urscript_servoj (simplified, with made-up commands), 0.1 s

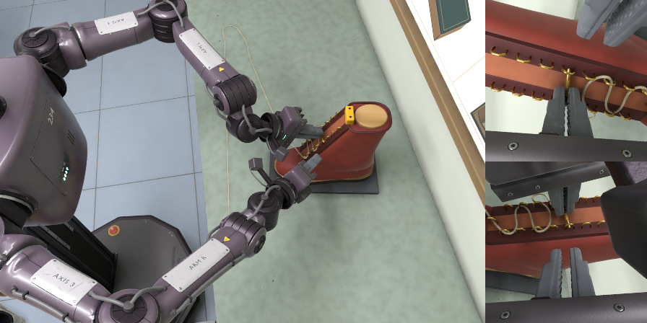R joints 93 33 -118 87 9 -3 28, 678 28 197, 61 73 -31, 49 -4 87, 9. L joints 84 28 -90 88 -58 -60 58, 693 112 193, 83 19 -52, -49 -17 -85, 3. Torso joints 712. Base. Camera 565 -500 1103, -5 51 -86, 100 -3 -8
right: servoj([1.6171, 0.5673, -2.0669, 1.5171, 0.1534, -0.0596, 0.4923])
right: rq_move(235)
left: servoj([1.4696, 0.4832, -1.5695, 1.5392, -1.0085, -1.0407, 1.0190])
left: rq_move(248)
set_torso([0.712])
set_base([0.000, 0.000, 0.0000])

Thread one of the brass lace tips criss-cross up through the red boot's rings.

right: servoj([1.6145, 0.5365, -2.0575, 1.4974, 0.1440, -0.0698, 0.5030])
right: rq_move(234)
left: servoj([1.5130, 0.5375, -1.6488, 1.5893, -0.8461, -0.9610, 0.9010])
left: rq_move(254)
set_base([0.000, 0.000, -0.0001])
